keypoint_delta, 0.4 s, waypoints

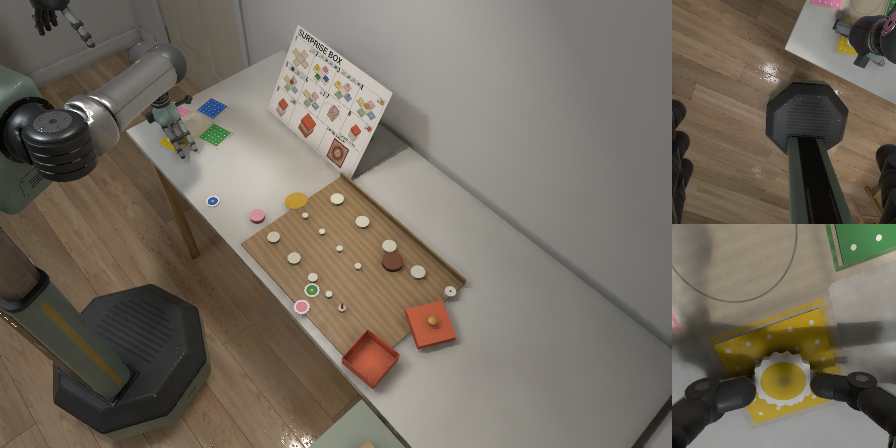R -515 1240 1210, 3 100 -4, 66 -5 -75, 33, tips 0 -27 129, 23 89 139, 0 24 131, -23 90 139. L -704 856 1216, 0 100 0, 88 0 -47, 126, tips 0 76 145, 23 -74 147, 0 -74 147, -23 -74 147. Base. Camera 1252, 1 82 58, 100 -1 0

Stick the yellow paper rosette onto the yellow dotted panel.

R500515499510499489491500510t500503499i500500500m500496499r500504497 L501500499499500501499499501 B500500500
